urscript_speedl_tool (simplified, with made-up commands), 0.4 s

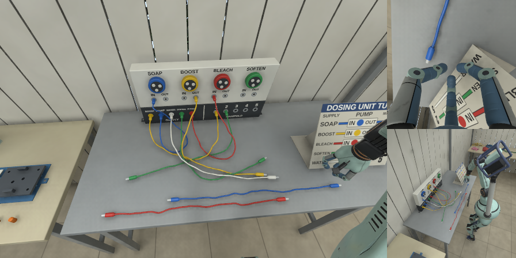R 547 612 331, 9 98 15, -2 -15 99, 20, tips 0 -18 147, 16 10 147, -15 9 147. Base. Head -6 49. Camera 676, 0 75 66, 100 0 0

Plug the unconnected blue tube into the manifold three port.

speedl(in_tool([0.011, 0.018, 0.076, 0.00, 0.00, 0.00]), a=5)
rq_move(247)
set_thumb([0.000, 0.016, 0.000])
set_index([-0.012, -0.010, -0.002])
set_middle([0.015, -0.006, -0.001])
set_base([0.000, 0.000, 0.000])
set_head([0.00, 0.00])
